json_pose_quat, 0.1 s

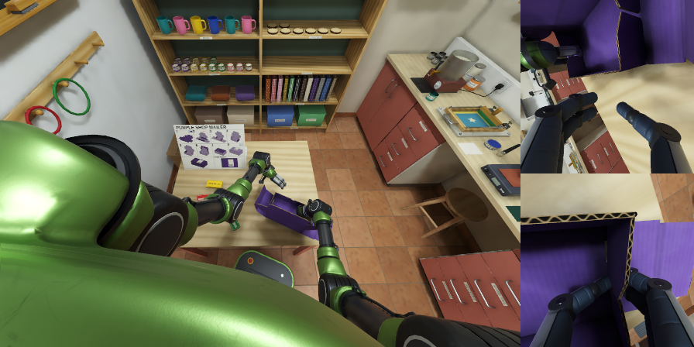R 435 -106 815, -1 -20 -98, -4 -98 20, 0, tips 0 -2 140, 12 11 143, -12 11 144. L 560 86 894, -11 -74 -66, 35 59 -73, 26, tips 0 22 145, 12 -22 146, -12 -22 146. Base. Camera 93 26 1812, 47 19 -86, 38 -93 0
{"right": {"position": [0.435, -0.106, 0.815], "rotation": [0.099, 0.995, -0.021, -0.003], "gripper": 0.000, "thumb": [0.000, -0.002, 0.140], "index": [0.012, 0.011, 0.143], "middle": [-0.012, 0.011, 0.144]}, "left": {"position": [0.560, 0.086, 0.894], "rotation": [0.023, 0.185, 0.892, -0.412], "gripper": 0.026, "thumb": [0.000, 0.022, 0.145], "index": [0.012, -0.022, 0.146], "middle": [-0.012, -0.022, 0.146]}, "base": [0.000, 0.000, 0.000]}

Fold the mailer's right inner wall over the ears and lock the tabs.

{"right": {"position": [0.433, -0.107, 0.807], "rotation": [0.096, 0.995, -0.021, -0.004], "thumb": [0.000, 0.011, 0.133], "index": [0.012, -0.002, 0.138], "middle": [-0.012, -0.010, 0.136]}, "left": {"position": [0.568, 0.152, 0.887], "rotation": [-0.007, 0.140, 0.899, -0.414], "gripper": 0.032, "thumb": [0.000, 0.025, 0.146], "index": [0.012, -0.024, 0.147], "middle": [-0.012, -0.024, 0.147]}}
